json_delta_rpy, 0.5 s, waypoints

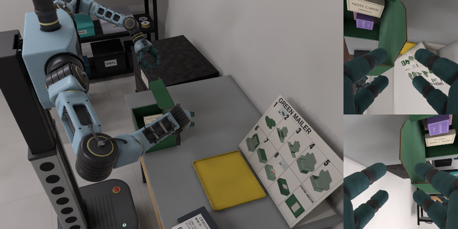R 433 -208 1026, 29 67 -68, -93 37 -3, 30, tips 19 -23 131, 19 23 131, -19 23 131, -19 -23 131. L 435 193 1028, 25 -70 -67, 95 32 2, 29, tips 18 23 131, 19 -22 131, -19 -23 131, -19 22 131. Base. Camera 145 -1023 1815, 22 72 -66, 95 -31 -2

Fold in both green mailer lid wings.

{"right": {"position": {"x": -7.2, "y": 10.0, "z": -42.9}, "rotation": {"roll": 1.2, "pitch": 0.0, "yaw": 0.4}, "grip": 0.26, "thumb": {"thumb_x": 0.0, "thumb_y": 0.1, "thumb_z": 0.0}, "middle": {"middle_x": 0.0, "middle_y": 0.1, "middle_z": 0.0}}, "left": {"position": {"x": 0.1, "y": 0.2, "z": -45.9}, "thumb": {"thumb_x": 0.0, "thumb_y": -0.7, "thumb_z": 0.0}, "index": {"index_x": 0.0, "index_y": -0.3, "index_z": 0.1}, "middle": {"middle_x": 0.0, "middle_y": -0.4, "middle_z": -0.3}, "ring": {"ring_x": 0.0, "ring_y": 0.3, "ring_z": 0.1}}, "base": {"forward": 0.0, "left": -0.1, "turn_left": 0.0}}
